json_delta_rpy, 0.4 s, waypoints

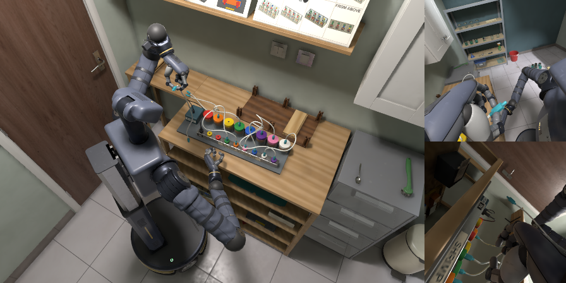R 410 -34 952, 91 40 7, -41 91 11, 11, tips 17 29 107, 18 65 108, 6 44 74, -10 41 66, -22 40 59. L 262 42 1416, -35 -23 -91, -55 84 0, 2, tips 19 -34 107, 20 -57 107, 7 -45 63, -10 -44 56, -22 -42 51. Base. Camera -60 -730 2204, 31 49 -81, 83 -56 -3

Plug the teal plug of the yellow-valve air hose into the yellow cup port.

{"right": {"position": {"x": -113.3, "y": 105.8, "z": 21.0}, "rotation": {"roll": -12.6, "pitch": 12.0, "yaw": 12.6}, "thumb": {"thumb_x": 0.1, "thumb_y": 0.0, "thumb_z": 0.0}, "index": {"index_x": -0.3, "index_y": 0.0, "index_z": -0.1}, "middle": {"middle_x": 0.0, "middle_y": 0.0, "middle_z": -0.3}, "ring": {"ring_x": 0.0, "ring_y": 0.0, "ring_z": 0.1}, "little": {"little_x": 0.2, "little_y": 0.0, "little_z": 0.0}}, "left": {"position": {"x": -0.6, "y": 0.1, "z": 0.2}, "grip": 0.00, "thumb": {"thumb_x": 1.8, "thumb_y": -9.0, "thumb_z": -4.1}, "index": {"index_x": 0.4, "index_y": 7.6, "index_z": -4.6}, "middle": {"middle_x": 0.0, "middle_y": 0.0, "middle_z": -0.5}, "ring": {"ring_x": -0.1, "ring_y": 0.3, "ring_z": -0.4}, "little": {"little_x": 0.4, "little_y": 0.0, "little_z": 0.3}}}
